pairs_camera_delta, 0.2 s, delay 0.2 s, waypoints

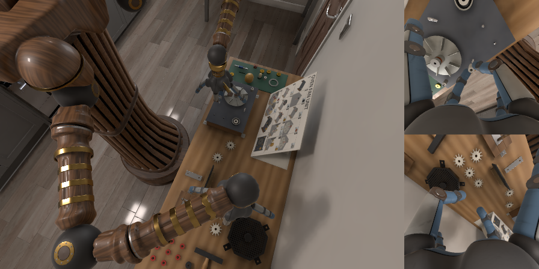R 103 249 765, 2 41 91, 31 -87 38, 44, tips 0 -32 179, 146 0 157, 0 32 179, -146 0 157. L 94 -202 1107, 11 43 89, -32 87 -38, 11, tips 0 15 179, 129 0 170, 0 -15 179, -127 0 171. Base. Camera 1938, -2 -41 -91

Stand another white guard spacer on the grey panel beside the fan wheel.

R: position x=+0 y=+0 z=+0 rotation rx=+0.0 ry=-0.1 rz=+0.2 grip=-1 thumb thumb_x=+0 thumb_y=+1 thumb_z=+0 index index_x=+0 index_y=+0 index_z=+0 middle middle_x=+0 middle_y=-1 middle_z=+0 ring ring_x=+0 ring_y=+0 ring_z=+0 | L: position x=+0 y=+0 z=+3 rotation rx=-0.2 ry=-0.1 rz=-0.3 grip=-11 thumb thumb_x=+0 thumb_y=-5 thumb_z=-2 index index_x=+0 index_y=+0 index_z=+0 middle middle_x=-1 middle_y=+8 middle_z=-4 ring ring_x=-1 ring_y=+0 ring_z=-1 | base forward=+0 left=+0 turn_left=+0.0
